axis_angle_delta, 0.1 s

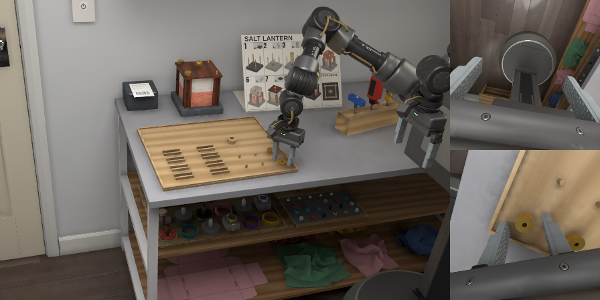R 498 -313 32, -1 0 -100, 66 -75 -1, 44. L 370 112 307, 0 0 -100, 0 -100 0, 110. Base. Camera 1252 1040 982, -32 -79 -52, -94 33 8

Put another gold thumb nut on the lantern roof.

right position: -0.1 0.0 -0.9; rotation: 0.31 -0.94 -0.13 0.2
left position: -0.1 0.0 0.0
base: 0.0 0.0 0.0
